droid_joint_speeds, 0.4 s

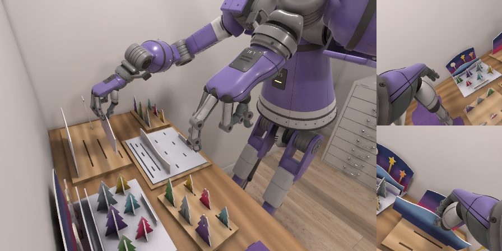R joints 48 48 -36 103 28 -62 39, 561 -257 974, 19 0 -98, 98 -1 19, 0, tips 15 39 124, 24 53 125, 7 53 125, -10 41 57. L joints 118 63 -95 125 66 -75 66, 462 202 1136, 0 0 -100, -100 0 0, 96, tips 15 12 123, 23 -106 124, 6 -106 125, -10 -41 66. Torso joints 507. Base. Camera 688 436 1337, -47 -71 -52, -84 54 3

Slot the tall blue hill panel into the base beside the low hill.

[-0.30, 0.00, -0.13, 0.63, -0.31, -0.41, 0.43, 1.00, 0.000, 0.000, 0.000, 0.000, 0.000, 0.000, 0.000, 0.000, 0.000, 0.000, 0.000, 0.000, -0.01, 0.00, 0.00, 0.00, 0.00, 0.00, 0.00, 0.00, 0.000, 0.000, 0.000, 0.000, 0.000, 0.000, 0.000, 0.000, 0.000, 0.000, 0.000, 0.000, 0.002, 0.000, 0.000, 0.000]
